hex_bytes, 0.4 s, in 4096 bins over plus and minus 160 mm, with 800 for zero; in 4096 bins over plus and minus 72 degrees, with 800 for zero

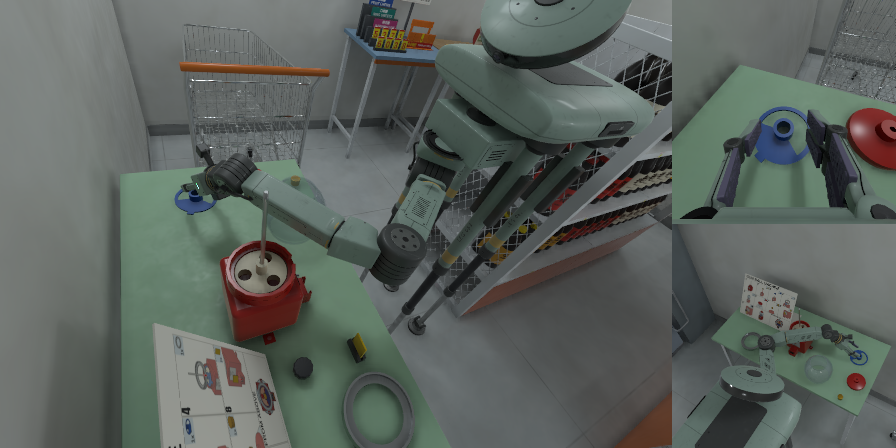R -252 580 629, -54 65 54, 71 0 70, 58. Base. Camera 1462, 15 72 68, 98 -21 0

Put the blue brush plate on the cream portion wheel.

7EA80083D800800800850800800800
